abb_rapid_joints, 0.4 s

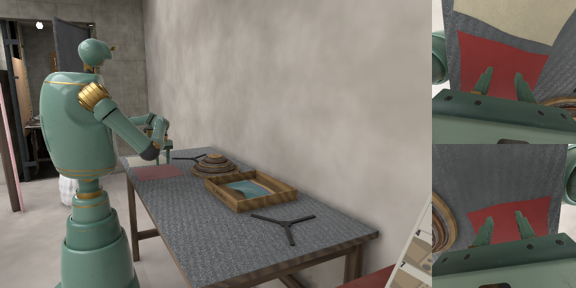R joints 43 11 -60 102 95 -141 33, 377 -24 90, 0 -1 -100, -100 1 0, 45. L joints 43 39 -59 116 96 -125 16, 377 177 91, 1 0 -100, 100 1 1, 45. Torso joints 381. Base. Camera -28 -1573 540, 41 88 -22, 90 -43 -1
T_ROB_R: MoveAbsJ [42.9,10.8,-60.5,101.8,94.6,-141.4,33.2], vmax, fine, tool0;
T_ROB_R: g_MoveTo 45.3;
T_ROB_L: MoveAbsJ [43.0,38.9,-58.7,115.9,95.9,-124.6,16.4], vmax, fine, tool0;
T_ROB_L: g_MoveTo 45.2;
Set_torso [380.8];
Set_base [0.0,0.0,0.0];

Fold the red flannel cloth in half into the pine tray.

T_ROB_R: MoveAbsJ [42.8,10.9,-60.3,101.9,94.6,-141.3,33.0], vmax, fine, tool0;
T_ROB_L: MoveAbsJ [43.2,38.7,-58.9,115.8,96.0,-124.7,16.6], vmax, fine, tool0;
Set_base [-3.6,20.5,0.0];
